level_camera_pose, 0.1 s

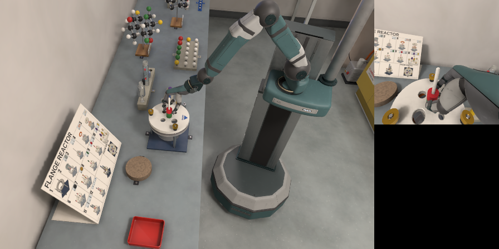R -33 982 970, -25 85 -45, -90 -3 44, 18, tips 15 22 125, 15 67 125, 7 44 74. Base. Camera 1173, 4 74 67, 100 -5 0
R492746492475585455410497544018t500500500i500500500m500500500 B500500500

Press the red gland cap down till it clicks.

R492746492475585455410497544017t500499500i500495500
